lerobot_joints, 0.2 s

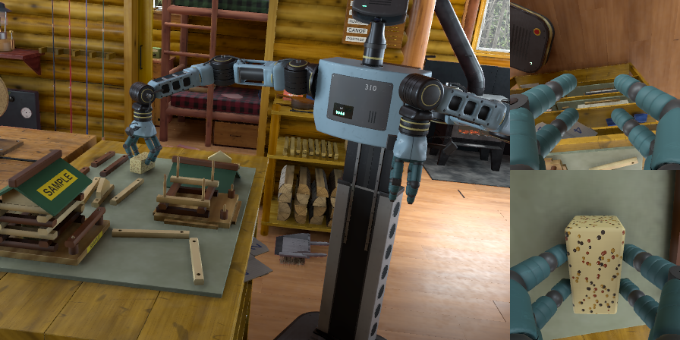R joints 75 85 -89 68 -86 77 -122, 396 -622 58, -1 0 -100, 27 -96 0, 41, tips 19 -28 131, 19 29 130, -19 29 131, -19 -29 131. L joints 94 55 -79 91 -87 104 59, 506 286 236, 0 0 -100, 93 37 0, 32, tips 19 24 131, 19 -24 131, -19 -24 131, -19 24 131. Torso joints 774. Base. Camera 1554 584 629, -79 -51 -34, -57 82 8
{"right_j1.pos": 74.9, "right_j2.pos": 85.0, "right_j3.pos": -88.9, "right_j4.pos": 68.4, "right_j5.pos": -86.1, "right_j6.pos": 76.8, "right_j7.pos": -122.4, "right_grip.pos": 37, "right_thumb_x.pos": 19.0, "right_thumb_y.pos": -28.4, "right_thumb_z.pos": 130.6, "right_index_x.pos": 18.6, "right_index_y.pos": 29.2, "right_index_z.pos": 130.3, "right_middle_x.pos": -18.6, "right_middle_y.pos": 28.9, "right_middle_z.pos": 130.5, "right_ring_x.pos": -18.6, "right_ring_y.pos": -28.9, "right_ring_z.pos": 130.7, "left_j1.pos": 94.3, "left_j2.pos": 54.6, "left_j3.pos": -79.2, "left_j4.pos": 91.2, "left_j5.pos": -87.0, "left_j6.pos": 104.0, "left_j7.pos": 59.0, "left_grip.pos": 29, "left_thumb_x.pos": 18.7, "left_thumb_y.pos": 24.3, "left_thumb_z.pos": 130.6, "left_index_x.pos": 18.6, "left_index_y.pos": -24.0, "left_index_z.pos": 131.3, "left_middle_x.pos": -18.6, "left_middle_y.pos": -23.9, "left_middle_z.pos": 131.2, "left_ring_x.pos": -18.6, "left_ring_y.pos": 24.4, "left_ring_z.pos": 131.3, "t1.pos": 774.0, "forward.pos": 0.0, "left.pos": 0.0, "turn_left.pos": 0.0}

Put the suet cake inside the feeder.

{"right_j1.pos": 78.3, "right_j2.pos": 88.9, "right_j3.pos": -85.7, "right_j4.pos": 76.3, "right_j5.pos": -88.6, "right_j6.pos": 83.1, "right_j7.pos": -118.0, "right_grip.pos": 23, "right_thumb_x.pos": 19.0, "right_thumb_y.pos": -24.5, "right_thumb_z.pos": 129.8, "right_index_x.pos": 18.6, "right_index_y.pos": 23.6, "right_index_z.pos": 129.3, "right_middle_x.pos": -18.6, "right_middle_y.pos": 23.1, "right_middle_z.pos": 129.7, "right_ring_x.pos": -18.6, "right_ring_y.pos": -23.1, "right_ring_z.pos": 129.5, "left_j1.pos": 94.3, "left_j2.pos": 54.8, "left_j3.pos": -79.2, "left_j4.pos": 91.3, "left_j5.pos": -87.0, "left_j6.pos": 104.0, "left_j7.pos": 59.0, "left_grip.pos": 29, "left_thumb_x.pos": 18.7, "left_thumb_y.pos": 24.4, "left_thumb_z.pos": 130.6, "left_index_x.pos": 18.6, "left_index_y.pos": -23.6, "left_index_z.pos": 130.5, "left_middle_x.pos": -18.6, "left_middle_y.pos": -24.2, "left_middle_z.pos": 131.3, "left_ring_x.pos": -18.6, "left_ring_y.pos": 23.6, "left_ring_z.pos": 130.6, "t1.pos": 774.2, "forward.pos": 0.1, "left.pos": 0.0, "turn_left.pos": 0.0}
